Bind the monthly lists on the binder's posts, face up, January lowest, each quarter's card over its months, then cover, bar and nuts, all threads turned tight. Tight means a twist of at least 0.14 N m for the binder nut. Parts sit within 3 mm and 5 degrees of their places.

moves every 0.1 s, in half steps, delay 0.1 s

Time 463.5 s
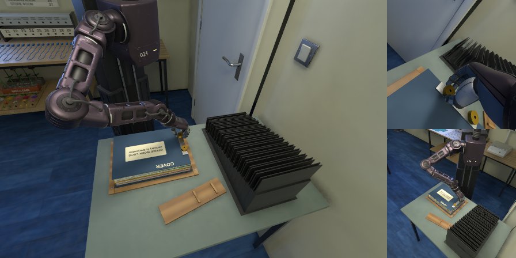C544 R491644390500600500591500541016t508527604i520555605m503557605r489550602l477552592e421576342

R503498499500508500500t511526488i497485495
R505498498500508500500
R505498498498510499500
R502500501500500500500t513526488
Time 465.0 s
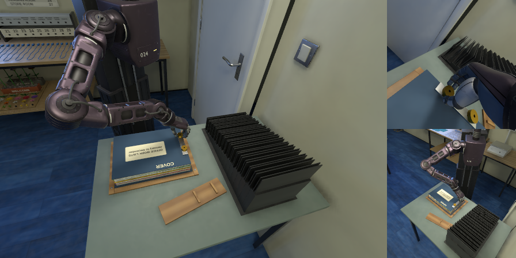C544 R491644390500600500591500541023t510523604i517560606m503559606r489553602l477555592e420576342

R501502503499458502500t501497500i500499500m501500500
R501502503499458502500r500501500l500501499
R501500503500462500500
R499500502500476500500
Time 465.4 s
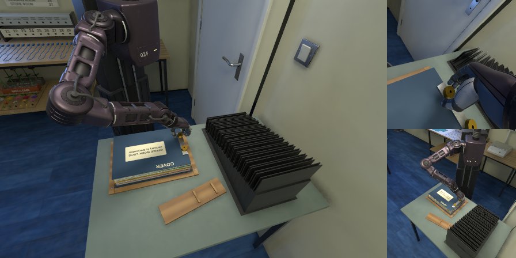C544 R491644391499600500576500565031t512518604i517561606m504561606r489561602l477563592e427569340

hold
hold
hold
hold
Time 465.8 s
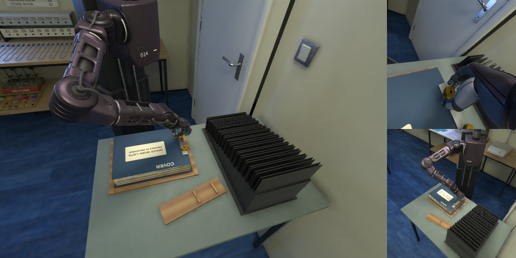C544 R490644390499600500569500573030t512518604i517561606m504560606r489561602l477562591e430566340

R501498503t500505500i500493499m500494499r500494500l500494500
R502498501
R502498501500502500500i500494500m500494500r500494500
R502500501500504500500t500504500m499500500r500494500l500495500
R500500500500506500500t500504500i500501500r500494500
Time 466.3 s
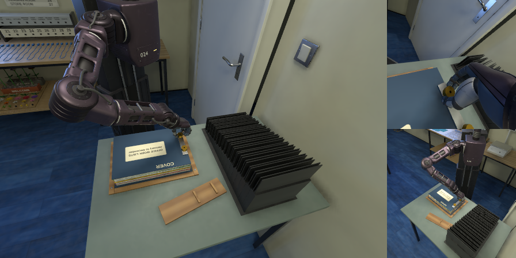C544 R491644390499600500569500572021t512522604i517555605m504557606r489555603l477557591e430566340

R500502500498510499500t501504499i500497499m500497499l500495500
R499502502498514499500t501513496i500491497m500493498
R501500503500518500500t502518494i499487496m501491497
R501500503500522500500t502518493i499487496
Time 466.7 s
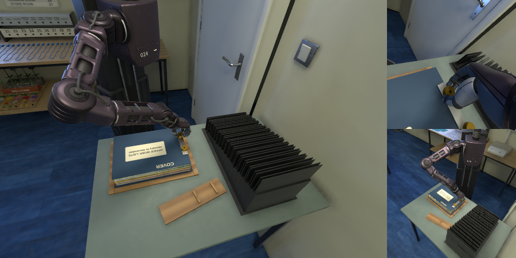C544 R491644390500600500574500567018t512525604i518555605m503557606r489549603l477552591e428568340

R500500500500524500500t503521492i499487496m501491497
R500500500500524500500t504523490i499486495m500490496
R502500501500524500500t505524490m500489496
R503500499500526500500
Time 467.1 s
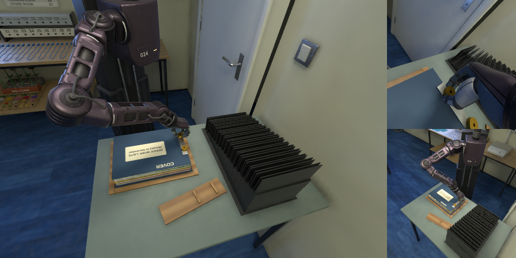C544 R491644391500600500583500555017t510526604i518553605m504557606r489549602l477551591e424573341

R503500499498524499500t507524490
R503500497498520499500
R503500497500514500500
R503500497500510500500t510524490
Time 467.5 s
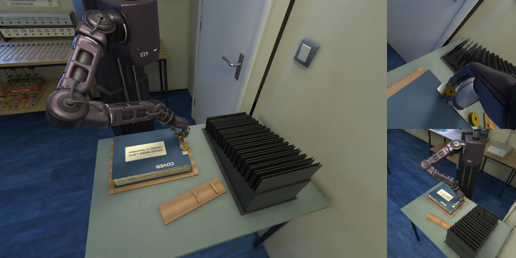C544 R491644391500600500591500541017t508526603i518552605m504558606r489549602l477551591e420577342

R503500497499508502500
R502500501500498500500
Rt512524490m500487495
hold
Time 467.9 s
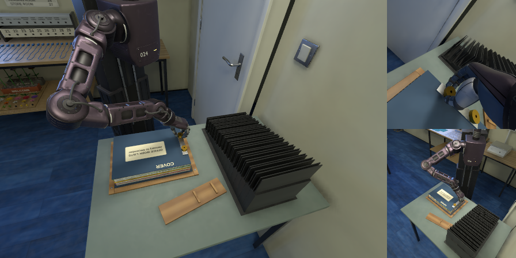C544 R491644391500600501592500538017t508526603i518552605m503558606r489549602l477551591e420578343

R502500501
hold
Rt508516494i499491497m501492497
R502498501t502504499i500498499m500498499
Rt500499500i500502500m500502500r500502500l500502500
R502496501t500497500i500504500m500504500r500504500l500504500
Rt501493500i499507500m500506500r500509500l500509500
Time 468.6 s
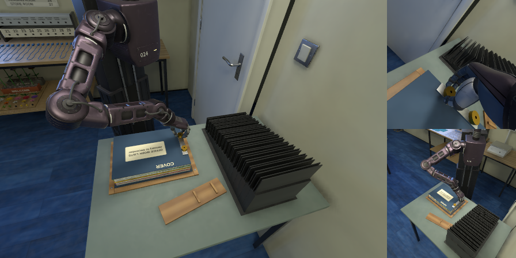C544 R491644391500600501592500540019t508524604i519553605m503558606r489549603l477551591e420577343

R502496501t503485500i499515500m500512499r500518500l500514501
R499492502i499514500m500507500l500513500
R497476501t503492501i499508500m501504500
R495460496t502498501i500501500l500505500
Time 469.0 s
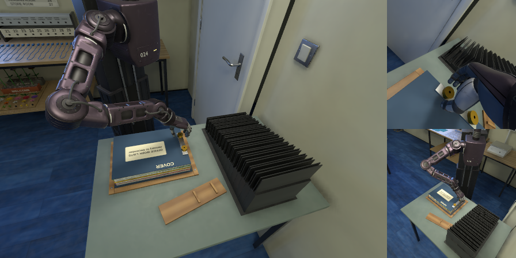C544 R491643391500600501592500539043t511512604i518567605m503568605r489565603l477565592e420577342

R487450484i500499500l500503500
R476446470
R463440455t500501500
R454436445
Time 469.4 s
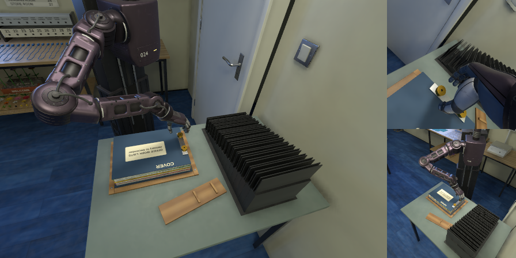C544 R488634387500600501592500539046t513510605i518568605m504569606r489569603l477570592e415570341

R452432440
R456440446
R476464470
R492488492
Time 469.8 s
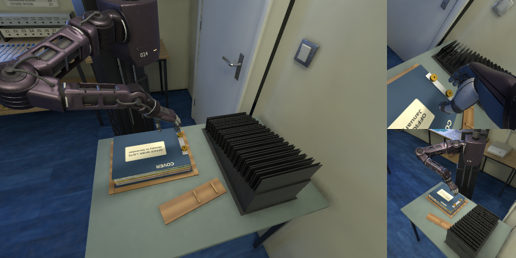C544 R479621375500600501592499539046t513510605i518568605m504569606r489569603l477570592e399558341

hold
hold
hold
hold
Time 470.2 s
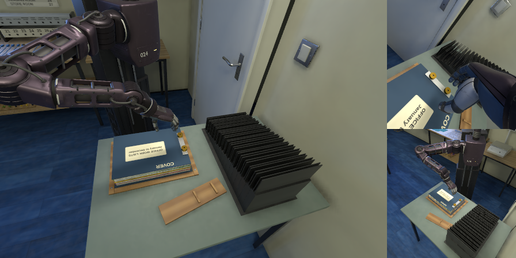C544 R478619374500600501592500539046t513510605i518568605m504569606r489569603l477570592e397557342

hold
hold
hold
hold
